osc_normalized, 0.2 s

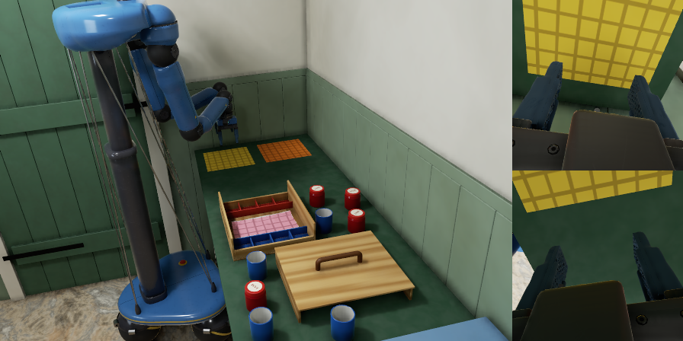R 404 56 155, 0 0 -100, 97 -26 0, 69. L 446 212 156, 0 0 -100, -97 26 0, 68. Base. Camera -321 -1823 955, 37 82 -44, 89 -45 -8

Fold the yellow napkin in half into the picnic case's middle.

[0.009, 0.041, -0.084, 0.000, 0.000, 0.000, -0.46, 0.010, 0.041, -0.083, 0.000, 0.000, 0.000, -0.45, 0.000, 0.000, 0.000]
